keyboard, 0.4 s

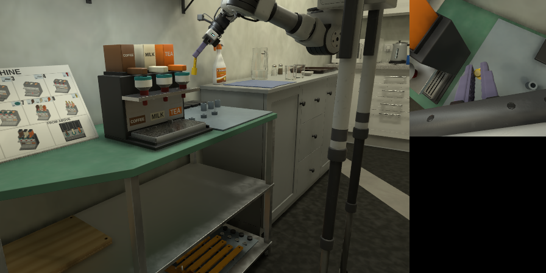R -40 16 1367, -66 75 -4, -6 -1 100, 11. Base. Camera 1103, -1 27 96, 100 3 0

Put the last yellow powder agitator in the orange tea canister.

> a13 r76 s50 e8 j3 x11
